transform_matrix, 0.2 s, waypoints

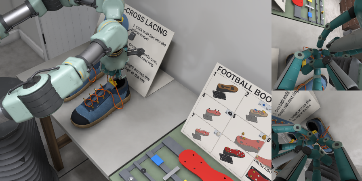R 584 19 215, 3 36 -93, -46 -82 -34, 21, tips 0 28 102, 12 7 147, -12 6 147. L 588 38 206, -6 -69 -72, -32 -67 66, 10, tips 0 -29 103, 5 0 144, -5 0 144. Base. Camera 533 -887 1000, 10 71 -70, 99 -14 0
right matrix: 0.886 -0.462 0.033 0.584 -0.441 -0.821 0.363 0.019 -0.141 -0.336 -0.931 0.215; gripper: 0.021; thumb: 0.000 0.028 0.102; index: 0.012 0.007 0.147; middle: -0.012 0.006 0.147
left matrix: 0.945 -0.323 -0.057 0.588 -0.272 -0.674 -0.687 0.038 0.184 0.664 -0.724 0.206; gripper: 0.010; thumb: 0.000 -0.029 0.103; index: 0.005 0.000 0.144; middle: -0.005 0.000 0.144
base: 0.000 0.000 0.000

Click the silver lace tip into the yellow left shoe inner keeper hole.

right matrix: 0.886 -0.462 0.032 0.584 -0.441 -0.821 0.363 0.021 -0.141 -0.335 -0.931 0.215; gripper: 0.011; thumb: 0.000 0.027 0.100; index: 0.004 0.003 0.144; middle: -0.003 0.001 0.143
left matrix: 0.945 -0.321 -0.057 0.588 -0.270 -0.673 -0.689 0.038 0.183 0.667 -0.723 0.206; gripper: 0.016; index: -0.010 0.001 0.135; middle: 0.010 0.003 0.135
base: 0.000 0.000 -0.001
